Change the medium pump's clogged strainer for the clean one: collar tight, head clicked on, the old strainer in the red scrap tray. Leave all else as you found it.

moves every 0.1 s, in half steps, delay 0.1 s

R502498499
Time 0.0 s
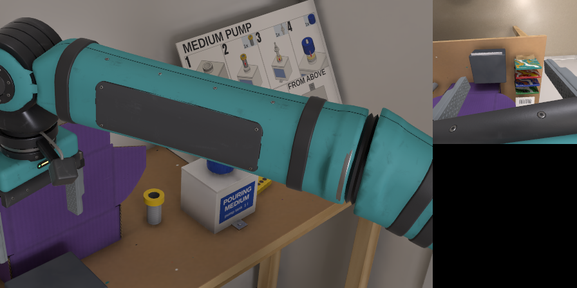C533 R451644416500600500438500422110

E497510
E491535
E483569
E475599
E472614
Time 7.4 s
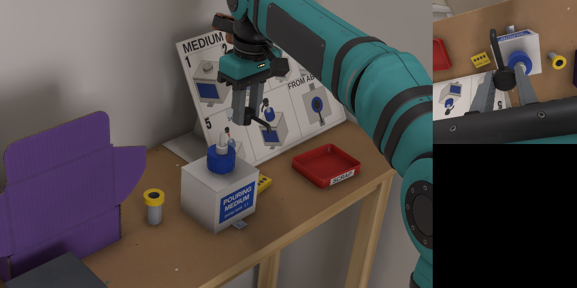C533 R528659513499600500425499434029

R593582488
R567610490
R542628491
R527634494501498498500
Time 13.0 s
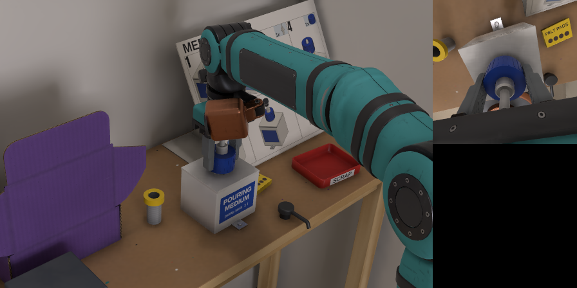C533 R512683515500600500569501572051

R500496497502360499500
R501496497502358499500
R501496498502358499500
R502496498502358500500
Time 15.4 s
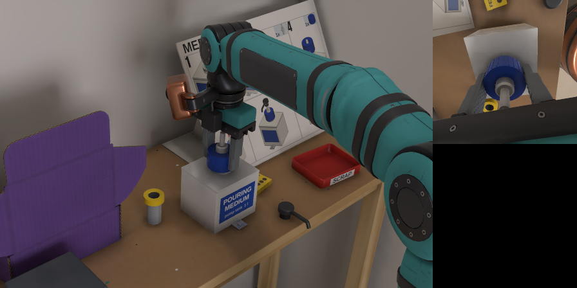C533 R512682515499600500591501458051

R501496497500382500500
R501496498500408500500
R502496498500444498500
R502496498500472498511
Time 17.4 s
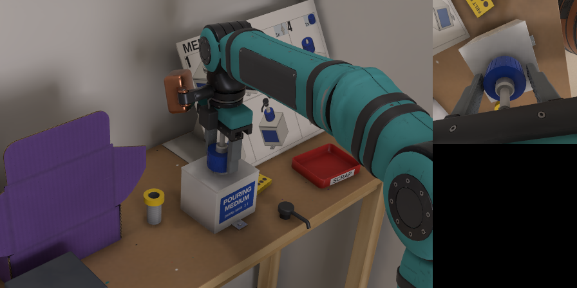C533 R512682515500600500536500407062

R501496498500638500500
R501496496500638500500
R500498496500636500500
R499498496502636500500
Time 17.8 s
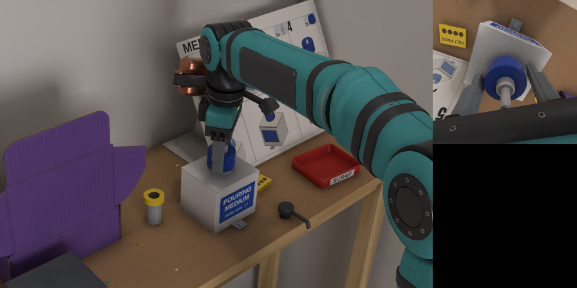C533 R512682515500600499458499409062

R499498498502636499500
R500496497502638499500
R501496499500638500500
R501496498500638500500
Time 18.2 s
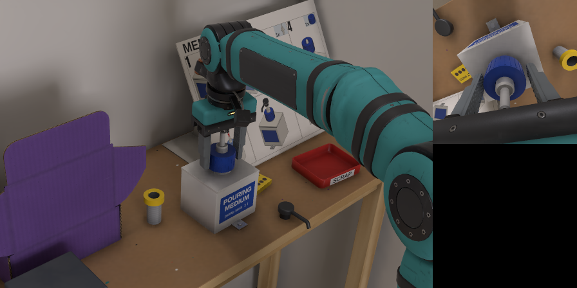C533 R512682515499600500403499476062

R501498498500638500500
R500498498500638500500
R500498496500638498500
R499498496499638498500
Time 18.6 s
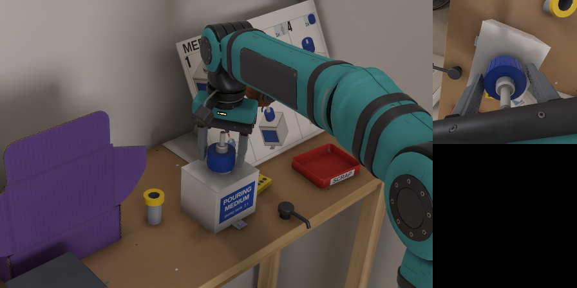C533 R512682515500600500415499553062

R501498497499634498500
R500496497500618500500
R501496498500594500500
R499496497500558500500
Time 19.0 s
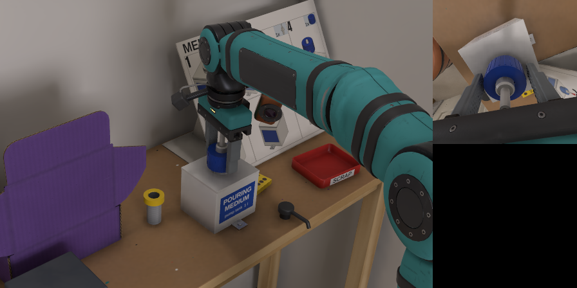C533 R512682515500600501466500594062

R501498498500528500478
hold
hold
hold
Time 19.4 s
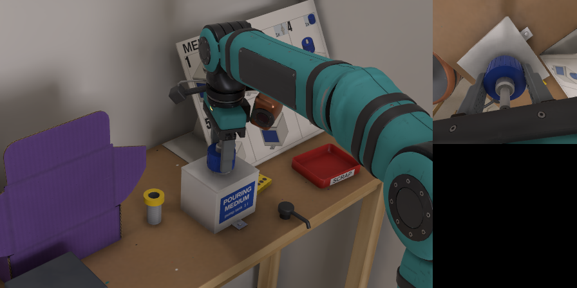C533 R512682515500600500473500596051

R501498498500492500500
R501498498500456500500
R501498496500412500500
R501496496500380500500
R501496498500366500500
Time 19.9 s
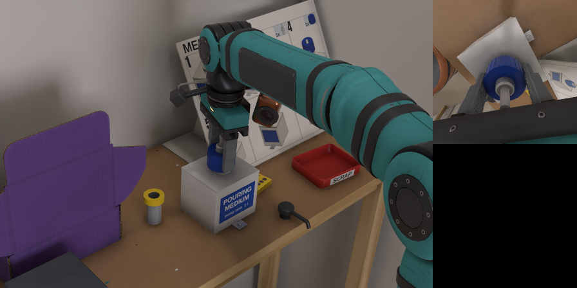C533 R512682515500600500446500584051

R501496498500364500500
R500496497500362500500
R501496497500362500500
R501496497500362500500
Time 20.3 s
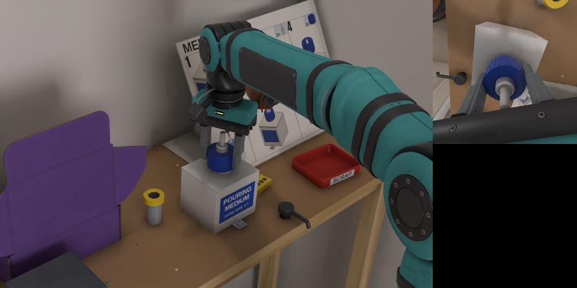C533 R512682515500600500402500521051

R502496498500362500500
R500496498500362500500
R501496498500362500500
R501496498500362500500
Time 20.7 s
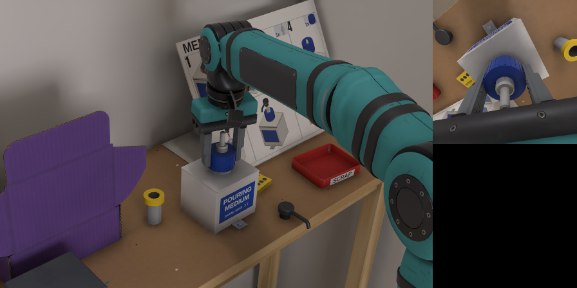C533 R512682515500600500417500444051

R501496498500362500500
R500496497500362500500
R501496497500362500500
R501496498500362500500
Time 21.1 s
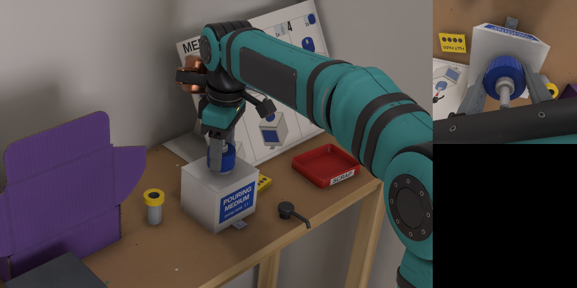C533 R512682515500600500483500401051

R502496498500362500500
R500496498500362500500
R501496498500362500500
R501498498500362500500
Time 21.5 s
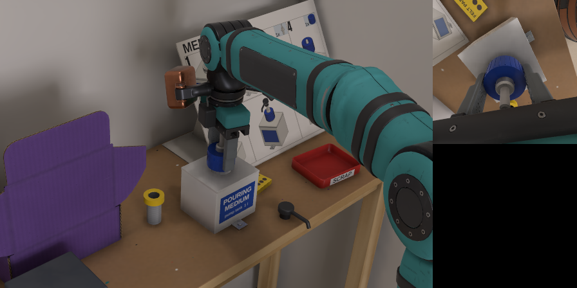C533 R512682515500600500559500419051

R500498497500362500500
R500498497500366500500
R501498497500382500500
R501498498500406500500
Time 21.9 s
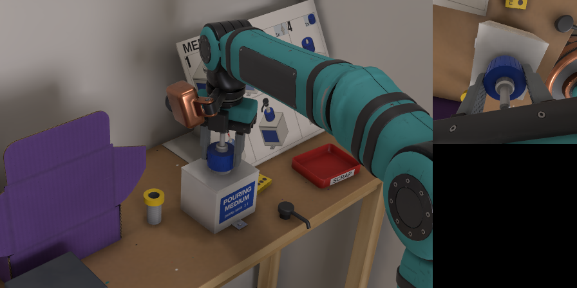C533 R512682515500600500600500493051

R502498498500442500500
R500498498500472500511
hold
hold
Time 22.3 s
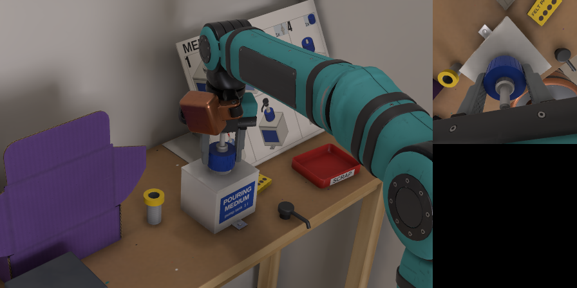C533 R512682515500600500598500519062

R501496496
R501496496
hold
hold
R500498498500544500500
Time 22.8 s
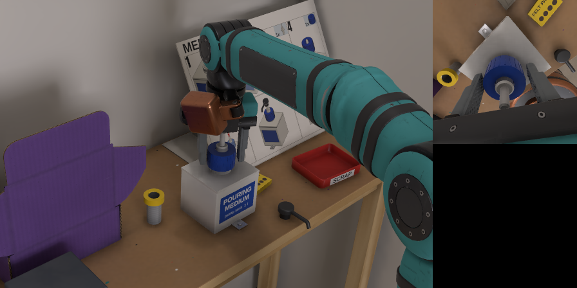C533 R512682515500600500598500518062

R500498498500588500500
R500498498500624500500
R500496498502634500500
R502496498502638500500
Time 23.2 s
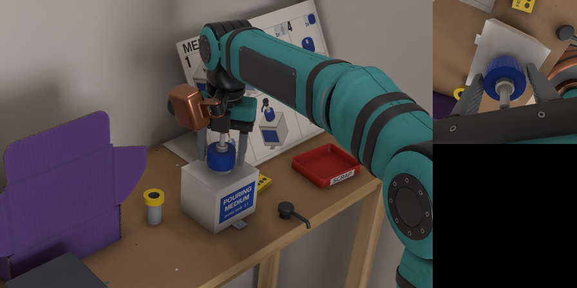C533 R512682515500600500592500461062

R501496497502638499500
R501498497500638500500
R500498497501638501500
R499498497502638501500
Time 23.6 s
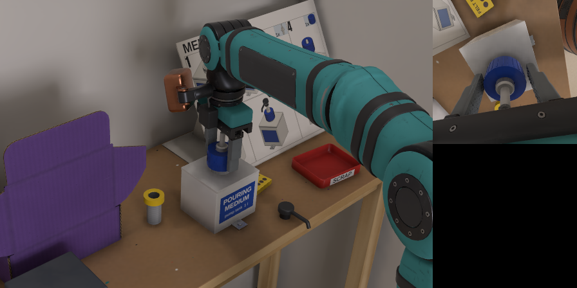C533 R512682515500600499536499407062

R500496496502638501500
R501496496500636500500
R500496498500636500500
R501498498500638500500
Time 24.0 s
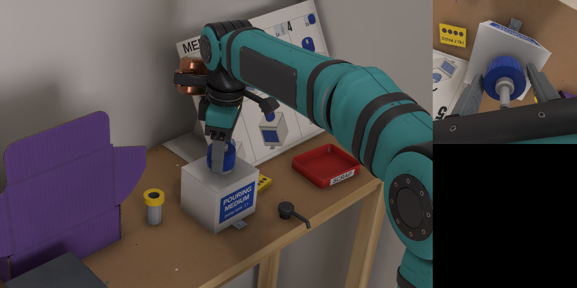C533 R512682515499600500450499414062

R499498498502638499500
R500498497502638499500
R500496497501638499500
R501496498500638500500
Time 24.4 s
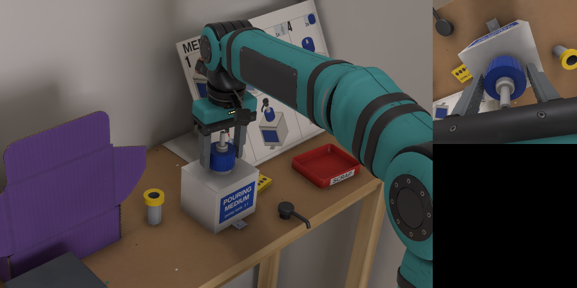C533 R512682515500600500406500467062

R501498498498638499500
R500498498498636500500
R500498496500636500500
R499496496500638500500
